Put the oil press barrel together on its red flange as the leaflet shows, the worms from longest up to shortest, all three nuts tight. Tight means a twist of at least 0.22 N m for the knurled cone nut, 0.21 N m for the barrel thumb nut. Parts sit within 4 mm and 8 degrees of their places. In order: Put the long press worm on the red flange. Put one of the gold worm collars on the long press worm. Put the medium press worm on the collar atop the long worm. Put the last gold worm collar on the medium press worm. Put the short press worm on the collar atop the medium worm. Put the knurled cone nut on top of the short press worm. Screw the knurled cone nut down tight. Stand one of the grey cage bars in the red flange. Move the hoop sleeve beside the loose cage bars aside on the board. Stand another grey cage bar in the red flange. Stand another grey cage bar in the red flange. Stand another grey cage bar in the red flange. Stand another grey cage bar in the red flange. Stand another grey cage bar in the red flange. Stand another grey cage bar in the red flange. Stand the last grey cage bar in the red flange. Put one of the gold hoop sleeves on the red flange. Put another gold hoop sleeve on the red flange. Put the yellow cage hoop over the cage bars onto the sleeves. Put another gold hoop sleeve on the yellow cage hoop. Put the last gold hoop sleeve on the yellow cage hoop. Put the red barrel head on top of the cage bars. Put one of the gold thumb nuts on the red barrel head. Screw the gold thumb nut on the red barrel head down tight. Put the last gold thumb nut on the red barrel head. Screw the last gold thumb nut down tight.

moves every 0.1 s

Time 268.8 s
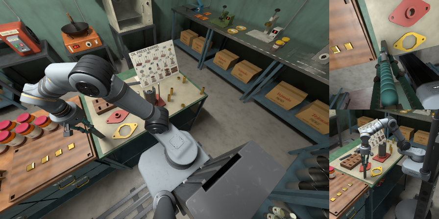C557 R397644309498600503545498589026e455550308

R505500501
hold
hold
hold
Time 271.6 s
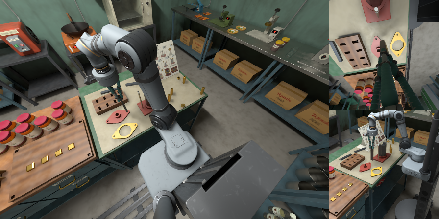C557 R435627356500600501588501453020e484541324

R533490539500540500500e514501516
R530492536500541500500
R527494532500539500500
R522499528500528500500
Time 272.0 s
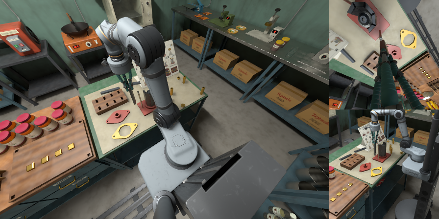C557 R448624372500600499546499411020e489542330

R519506524501517500500
R519510518501508500500
R519510513
R519508512
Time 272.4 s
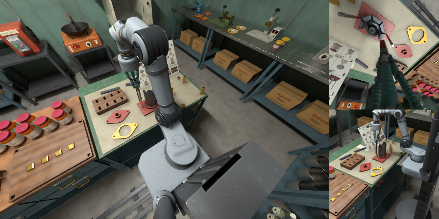C557 R456628380500600500531500405020e492542335

R519506512
R517504510
R514503508
R508501505
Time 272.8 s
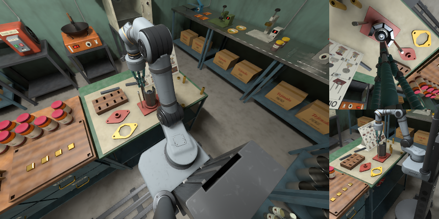C557 R463630385500600500531500405020e495543337

hold
R500499500
hold
hold
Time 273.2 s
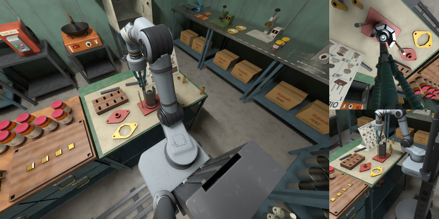C557 R464631386500600500531500405020e496543338

hold
hold
R501499498
R501500497
R502501496500499499500
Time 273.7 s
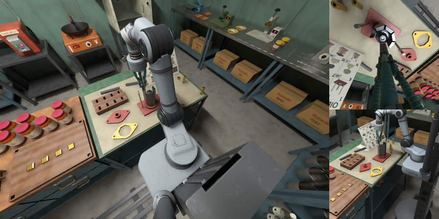C557 R464631385500600500531500405020e496543337

R502501495
R502501495
R501502496500499500500
R501503497
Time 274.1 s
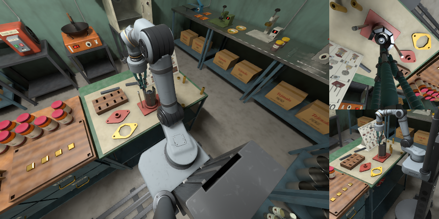C557 R465632383501600500533500405020e496542336

R501503498
R501503498
R501504499
R500504500
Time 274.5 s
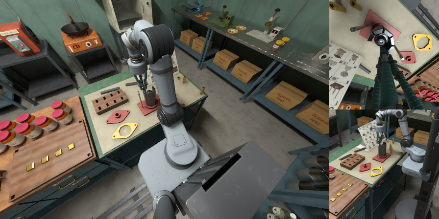C557 R465635383501600500533500406020e496542336

R500504500
R500504500
R500504499
R500504499
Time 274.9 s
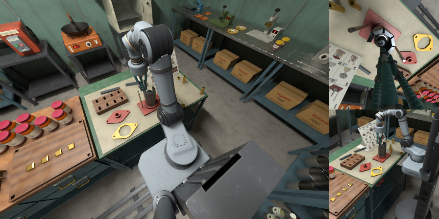C557 R465637383501600500533500406020e496542337

R500503500
R500503500
R501503499
R501503499
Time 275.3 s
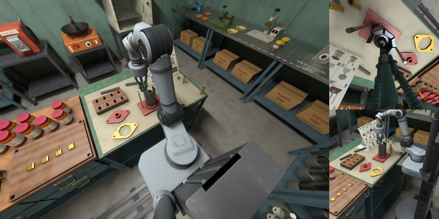C557 R465639383501600500533500406020e495543337

R500502499
R500502500
hold
R500499500
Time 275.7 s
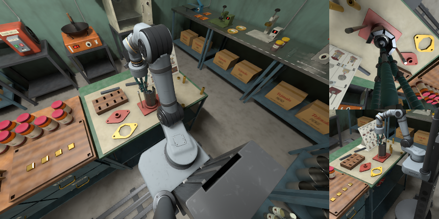C557 R465640383501600500533500406020e495543338

hold
hold
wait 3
R500500500500500500515
R500500499500500500507
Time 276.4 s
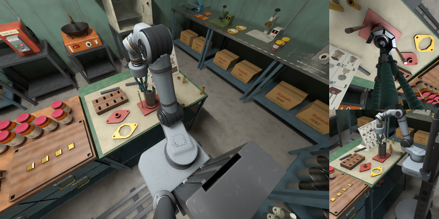C557 R465640383501600500533500406021e495543338

hold
hold
hold
R501500500
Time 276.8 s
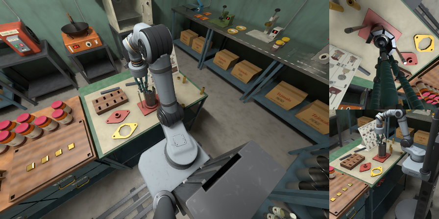C557 R465640383501600500533500406027e495543337

R501499500
R500493500
R500486501
R499481505500499500500
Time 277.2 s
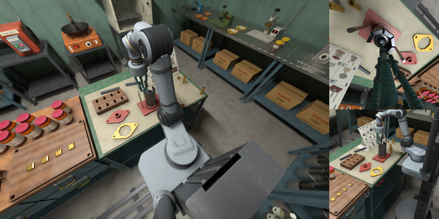C557 R465636383501600500533500406027e496542336

R497480513501497500496
R493491524502486501500
R490507533504470501492
R485519541506461501500
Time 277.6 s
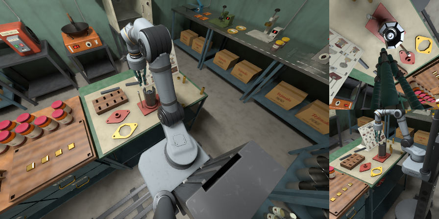C557 R463632390500600502547502412021e494545342

R481525546507459501497
R476527546508459500500
R471527543509459499496
R465526538510459498500
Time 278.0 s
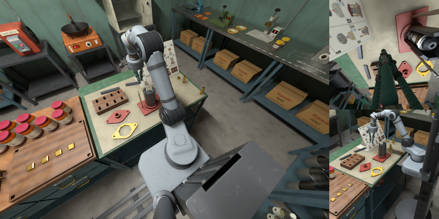C557 R452644411495599511592509462013e487554355

R459526534511459497497
R455527532511459496500
R454527531511459496500
R454527529512459496500
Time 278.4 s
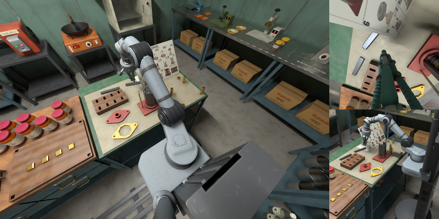C557 R434656424491598520597504523009e475568364

R456525528512459497497
R462522524510463497500
R469520520509469497500
R477517515506480499500
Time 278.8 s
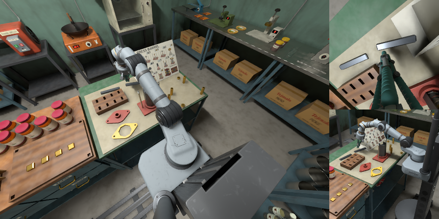C557 R418666434483595526572493569003e466584369

R485514510503492500500
R492509506
hold
hold
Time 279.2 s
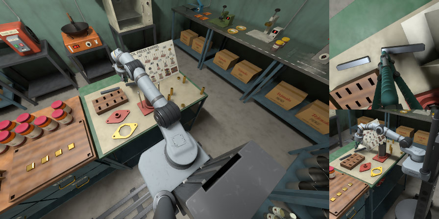C557 R414670437482594527566491574003e463591370

hold
hold
hold
R499505502
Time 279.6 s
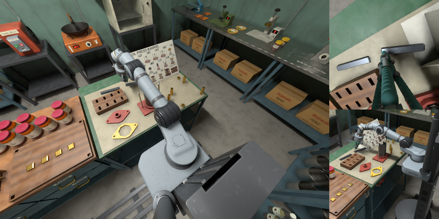C557 R414670437481594528567491574003e463590370

R498510503500499500500
R497514503
R497514504
R498512504
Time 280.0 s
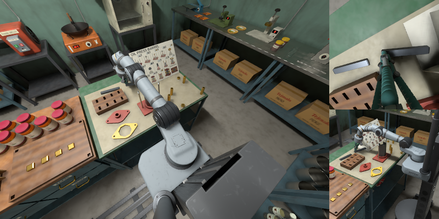C557 R413676438481594527566492575003e462596371

R498510503
hold
hold
hold
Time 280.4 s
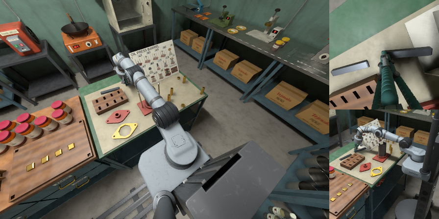C557 R412678439481594527566491575003e461599372

hold
R500501500
R500503500
R500506500
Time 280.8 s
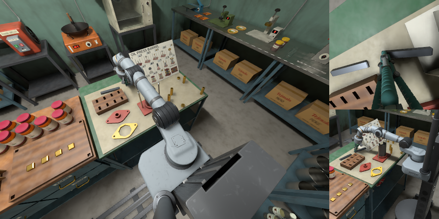C557 R412678439481594528566491575003e461599372

R500507500
R500509500500500500500
R500510500
hold
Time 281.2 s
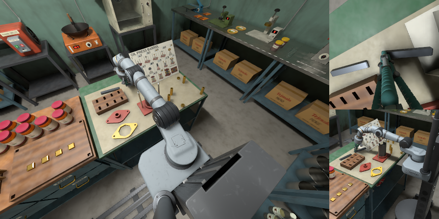C557 R412678439481594529566491575003e461599372

hold
R499510499
R496510495
R492510489
R489510482
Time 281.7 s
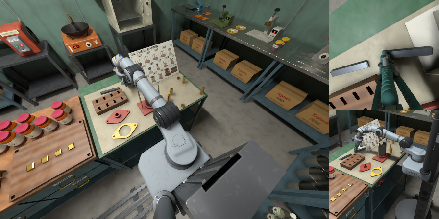C557 R411678439481594530566490574003e460597371

R488511477
R494511478
R501511479
R507511479
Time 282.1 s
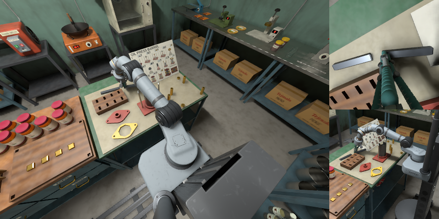C557 R409678431481593530566490575003e461590368

R510511479
R512511480
R513511480
R514511480
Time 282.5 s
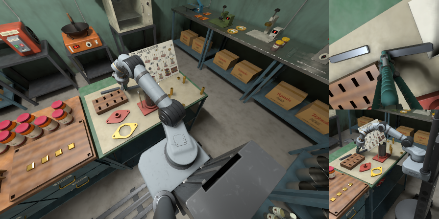C557 R413678424480593530566490575003e464582365

R514511481
R514511482
R514511482
R515511481
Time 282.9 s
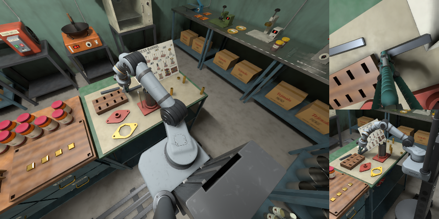C557 R418678418480593530566490575003e467576362

R515511481
R515511482
R515511482
R515511483
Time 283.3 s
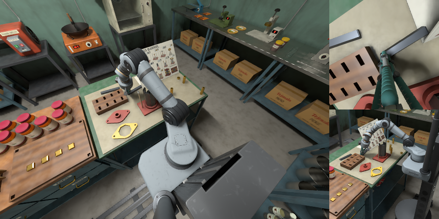C557 R423678412480593530566490575003e471571359

R514511485
R510511489
hold
hold
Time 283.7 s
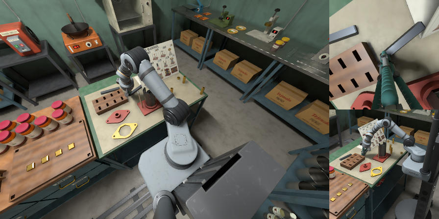C557 R425678409480593530566490575003e472569358

hold
R504509496498501499512
R504507496498501499517
R504504496
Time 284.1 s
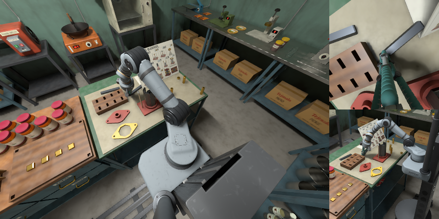C557 R426678409481594529566490574011e472569358

R502499497498500499500
R500490498
R499480500
R500479500
